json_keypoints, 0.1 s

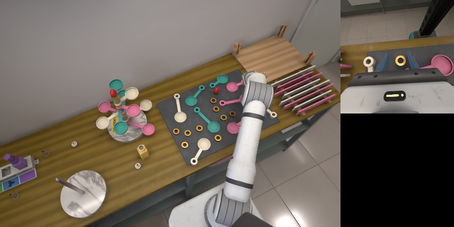R 391 -431 59, -71 1 -70, 1 100 0, 49. Base. Camera 33 199 1193, 46 -17 -87, -42 -91 -5
{"arm": {"points": [475.8, -432.1, 143.3, 390.4, -465.4, 58.6, 390.9, -396.9, 58.9]}, "base": [0.0, 0.0, 0.000]}

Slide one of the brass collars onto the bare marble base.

{"arm": {"points": [475.7, -431.7, 139.3, 390.6, -465.4, 54.5, 391.0, -396.9, 54.6]}}
